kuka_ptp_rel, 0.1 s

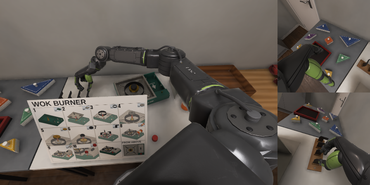R joints 74 30 -83 67 108 -47 -18, 591 -63 127, -17 28 -95, 68 73 9, 19, tips 15 30 125, 23 64 125, 6 65 125, -10 40 66, -21 39 59. L joints 74 41 -35 72 55 -98 52, 615 331 321, -4 -41 -91, -84 -48 25, 96, tips 15 12 123, 21 -106 124, 4 -106 125, -13 -107 122, -28 -104 102. Torso joints 472. Base. Head -36 51. Camera 87 -44 615, 51 -37 -78, -59 -81 0

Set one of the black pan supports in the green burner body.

R: PTP_REL {A1 -0.48, A2 -2.05, A3 1.26, A4 -3.94, A5 1.68, A6 -3.03, A7 -5.24}
L: PTP_REL {A1 -0.01, A2 0.02, A3 0.01, A4 0.05, A5 0.01, A6 -0.02, A7 0.02}
